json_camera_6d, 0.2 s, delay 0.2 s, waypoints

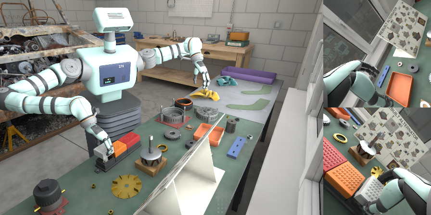R -240 175 828, 0 89 45, 82 26 -51, 52, tips 13 7 105, 17 71 105, 3 72 105. L 194 -119 1008, -1 90 43, -52 -38 77, 63, tips 13 -1 105, 20 -77 106, 6 -77 106. Base. Camera 606, 1 -90 -43
{"right": {"position": [-0.240, 0.175, 0.828], "rotation": [0.578, -0.364, 0.731, 0.816, 0.262, -0.515], "gripper": 0.052, "thumb": [0.013, 0.007, 0.105], "index": [0.017, 0.071, 0.105], "middle": [0.003, 0.072, 0.105]}, "left": {"position": [0.194, -0.119, 1.008], "rotation": [-0.853, 0.215, -0.476, -0.522, -0.376, 0.765], "gripper": 0.063, "thumb": [0.013, -0.001, 0.105], "index": [0.020, -0.077, 0.106], "middle": [0.006, -0.077, 0.106]}, "base": [0.000, 0.000, 0.000]}

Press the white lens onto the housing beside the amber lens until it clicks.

{"right": {"position": [-0.241, 0.182, 0.833], "rotation": [0.571, -0.354, 0.740, 0.821, 0.254, -0.512], "gripper": 0.038, "thumb": [0.015, 0.035, 0.100], "index": [0.017, 0.051, 0.102], "middle": [0.004, 0.061, 0.103]}, "left": {"position": [0.195, -0.118, 1.008], "rotation": [-0.851, 0.219, -0.478, -0.526, -0.376, 0.763], "gripper": 0.063, "thumb": [0.013, -0.001, 0.105], "index": [0.020, -0.077, 0.106], "middle": [0.006, -0.077, 0.106]}, "base": [0.000, 0.000, 0.001]}
